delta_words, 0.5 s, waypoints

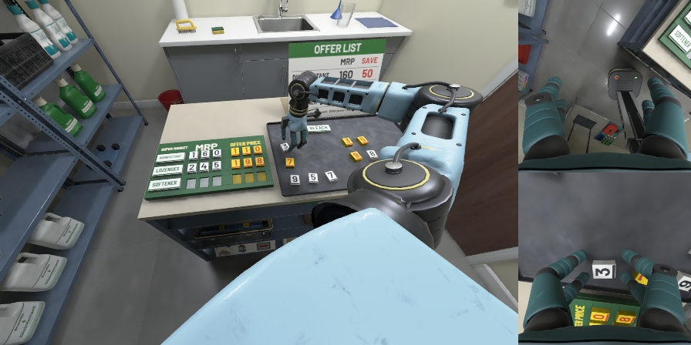R 128 485 497, 0 100 0, 31 0 -95, 46, tips 19 -31 131, 19 31 131, -19 31 131, -19 -31 131. L -479 251 73, 0 100 0, 77 0 64, 112, tips 19 66 131, 19 -66 131, -19 -66 131, -19 66 131. Base. Head -40 54. Camera 528, 0 81 58, 100 0 0

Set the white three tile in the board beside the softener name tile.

R left 3 down 7 near 1 open 1t500500500i500500500m500500500r500499500 L right 0 tipaway 0 B500500500
